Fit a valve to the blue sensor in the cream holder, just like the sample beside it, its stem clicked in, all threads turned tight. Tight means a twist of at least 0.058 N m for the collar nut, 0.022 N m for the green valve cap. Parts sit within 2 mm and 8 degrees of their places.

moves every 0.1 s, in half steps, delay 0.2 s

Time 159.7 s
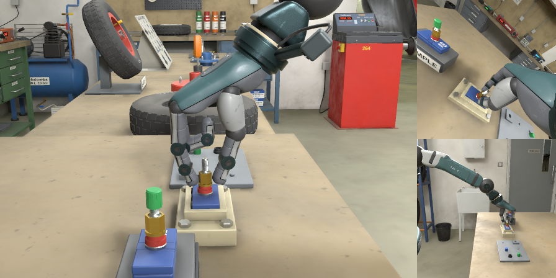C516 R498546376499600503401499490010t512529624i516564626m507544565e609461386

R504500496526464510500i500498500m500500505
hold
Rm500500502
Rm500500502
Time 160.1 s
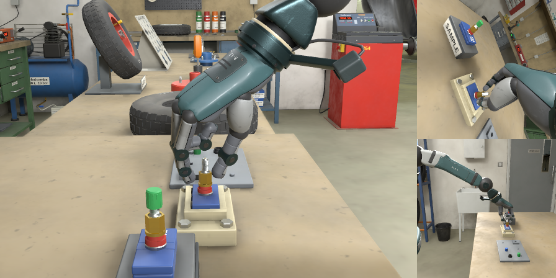C516 R498546376487596525410500457009t515530624i515564625m507543572e610460386

hold
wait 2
R498500502486518494500t500505500i500495500
R496498504476532490500
R498500504480528492500i500495500
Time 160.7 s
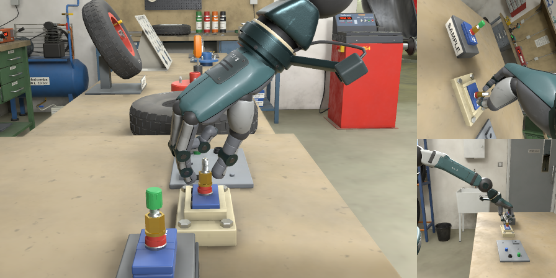C516 R498546376488596524409500458009t515530624i515564625m507543574e610461386

R500500502490514496500t500504500i500495500
R500502500496506498500t501500500i500498500
R498504502494508500500t501506498i501494498m500500499
R498504502488516498500t502512496i502489496m500500497
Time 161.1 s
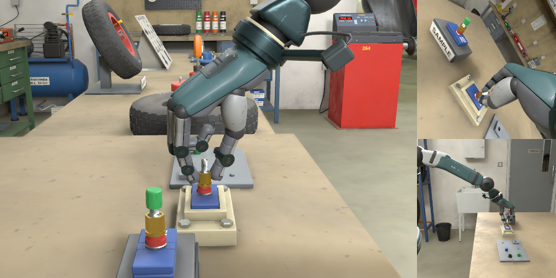C516 R498546376496599514403500474002t514534625i516559626m507543574e609461386

R500504504484524496500t502516494i503486494
R500504506476534496500m500500497
R500504506470544498500t502516495i502486495m500500497
R500504506466548500500t503515495m500500497
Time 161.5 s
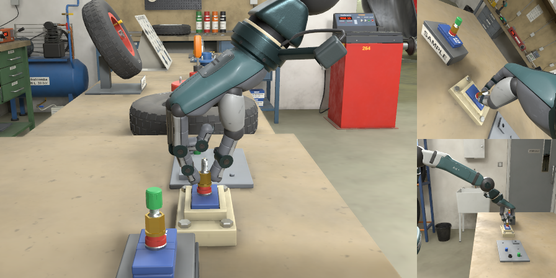C516 R498546376499600505401500487000t514535624i517557625m507543571e608461387

R502504508466548504500m500500497
R502506508466546506500
R504506508466544508500t507515496m500500497
R504508508468538510500
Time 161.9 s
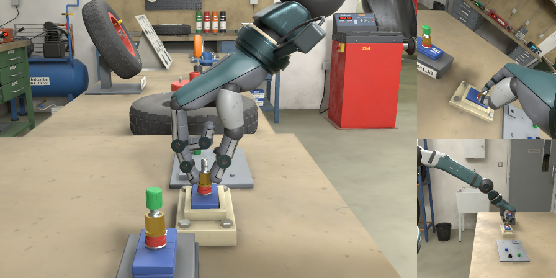C516 R498546376495598481402499521000t511536623i516557625m507543568e610460387

R504508506474530510500
R504508504484518506500t509515495m500501497
hold
hold
